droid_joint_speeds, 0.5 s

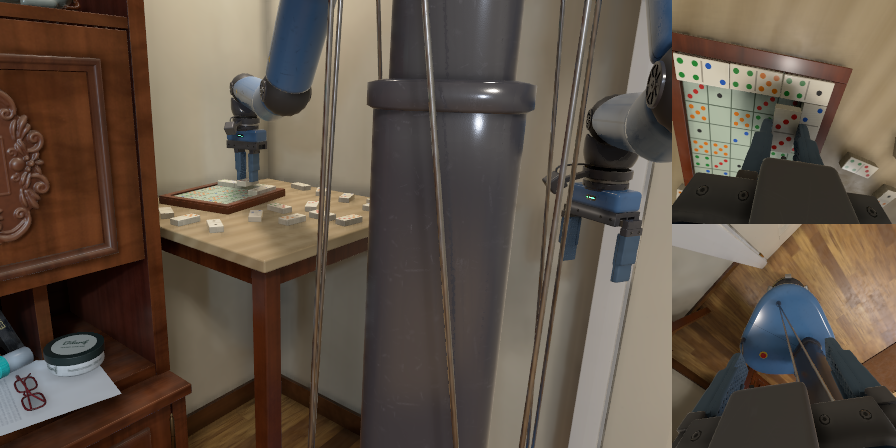R joints -4 -47 135 0 -88 54, 154 -210 813, 0 0 -100, -76 -65 0, 94. L joints 43 31 66 0 -97 -51, 472 582 840, 0 0 -100, -14 -99 0, 28. Torso joints 693. Base. Camera -712 -74 1078, 91 31 -26, 33 -94 2

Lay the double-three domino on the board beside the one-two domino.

[0.00, 0.00, 0.00, 0.00, 0.00, 0.00, 0.00, -0.01, 0.00, -0.09, 0.00, 0.10, 0.01, 0.76, 0.000, 0.000, 0.000, 0.000]
